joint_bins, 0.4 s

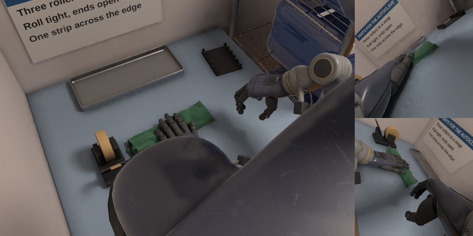R joints 6 -5 5 117 34 -81 -47, 399 -153 921, 10 9 -99, 76 63 14, 40, tips 15 19 125, 23 74 126, 7 74 125, -10 40 66, -22 39 59. L joints 20 -15 -48 84 -81 -29 81, 444 26 806, 49 -3 -87, -87 -1 -49, 29, tips 56 -104 74, 27 -144 96, 4 -153 102, -17 -145 97, -40 -123 84. Torso joints 659. Base. Camera -54 265 1643, 57 -25 -78, -44 -90 -3

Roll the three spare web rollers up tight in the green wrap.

128 128 128 128 128 128 128 107 128 128 128 128 128 128 128 128 128 128 128 128 128 128 128 128 129 128 125 125 128 132 78 128 128 128 128 129 129 128 128 128 128 128 128 129 129 130 128 128 128 128
